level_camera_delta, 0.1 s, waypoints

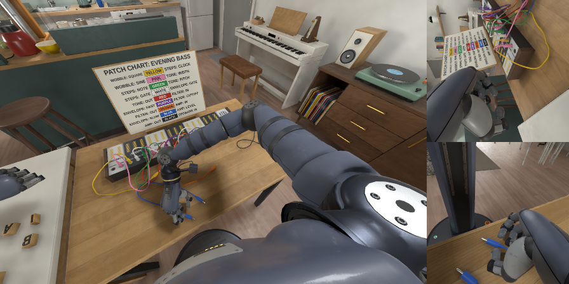R -98 576 130, 38 91 -14, -34 -1 -94, 10, tips 17 29 107, 18 65 108, 6 43 74, -10 41 66, -21 39 60. L -579 429 181, -38 71 60, -84 1 -54, 11, tips 17 -28 106, 17 -65 108, 6 -44 74, -10 -40 66, -22 -40 60. Base. Camera 604, 0 78 63, 100 0 0

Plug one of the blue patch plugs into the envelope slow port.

R502515490500499500501t500500499i500500500m500500500r500500499l499500499 L501501500500501500501t500501500i499500500m500500499r500500500l500500500 B500500500
